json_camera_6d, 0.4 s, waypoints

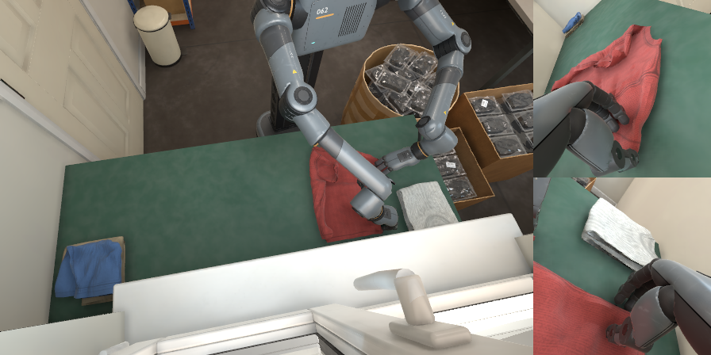R 394 148 975, 0 41 91, 100 8 -3, 30, tips 17 24 124, 26 70 125, 6 70 125, -15 70 121. L 457 -39 1052, -1 38 93, 96 -25 11, 36, tips 16 -21 124, 26 -73 125, 6 -73 125, -15 -73 121. Base. Camera 974, 1 -38 -93
{"right": {"position": [0.394, 0.148, 0.975], "rotation": [0.083, -0.911, 0.405, 0.997, 0.076, -0.032], "gripper": 0.030, "thumb": [0.017, 0.024, 0.124], "index": [0.026, 0.070, 0.125], "middle": [0.006, 0.070, 0.125], "ring": [-0.015, 0.070, 0.121]}, "left": {"position": [0.457, -0.039, 1.052], "rotation": [-0.278, -0.891, 0.358, 0.961, -0.254, 0.113], "gripper": 0.036, "thumb": [0.016, -0.021, 0.124], "index": [0.026, -0.073, 0.125], "middle": [0.006, -0.073, 0.125], "ring": [-0.015, -0.073, 0.121]}, "base": [0.000, 0.000, 0.000]}

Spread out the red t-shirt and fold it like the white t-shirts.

{"right": {"position": [0.396, 0.150, 0.981], "rotation": [0.083, -0.910, 0.406, 0.997, 0.076, -0.032], "gripper": 0.029, "thumb": [0.017, 0.024, 0.124], "index": [0.026, 0.069, 0.124], "middle": [0.006, 0.070, 0.124], "ring": [-0.015, 0.070, 0.121]}, "left": {"position": [0.457, -0.036, 1.060], "rotation": [-0.279, -0.891, 0.359, 0.960, -0.255, 0.113], "gripper": 0.036, "thumb": [0.017, -0.021, 0.124], "index": [0.026, -0.073, 0.124], "middle": [0.006, -0.073, 0.125], "ring": [-0.015, -0.073, 0.121]}, "base": [0.000, 0.000, 0.000]}
